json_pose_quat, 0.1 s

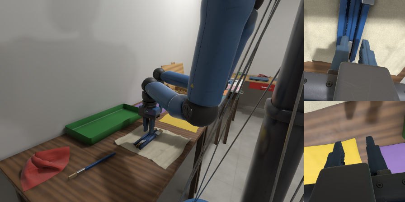R 459 -176 87, 1 0 -100, 100 0 1, 40. L 378 37 70, 0 0 -100, -100 -2 0, 22. Base. Camera -2 626 456, 50 -80 -32, -84 -54 4
{"right": {"position": [0.459, -0.176, 0.087], "rotation": [0.003, 0.706, 0.708, 0.003], "gripper": 0.040}, "left": {"position": [0.378, 0.037, 0.070], "rotation": [0.001, 0.716, -0.698, -0.001], "gripper": 0.022}, "base": [0.000, 0.000, 0.000]}

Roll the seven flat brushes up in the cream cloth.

{"left": {"position": [0.387, 0.075, 0.073], "rotation": [0.001, 0.710, -0.704, -0.001], "gripper": 0.025}}
